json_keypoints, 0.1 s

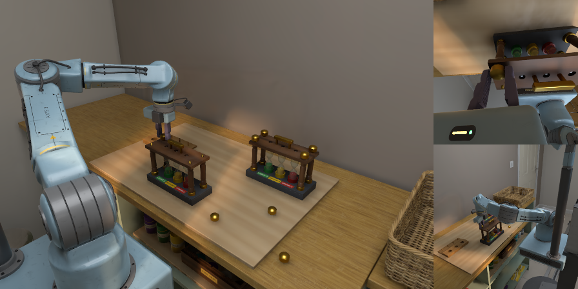R 475 236 165, -1 0 -100, 12 -99 0, 25. Base. Camera -135 -514 614, 67 59 -45, 65 -76 -1
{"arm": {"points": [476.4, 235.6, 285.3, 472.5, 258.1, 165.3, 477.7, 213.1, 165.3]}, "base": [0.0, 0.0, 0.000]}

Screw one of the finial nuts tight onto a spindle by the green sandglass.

{"arm": {"points": [471.8, 235.1, 285.3, 473.3, 245.3, 165.3, 468.0, 225.9, 165.3]}, "base": [0.0, 0.1, 0.000]}
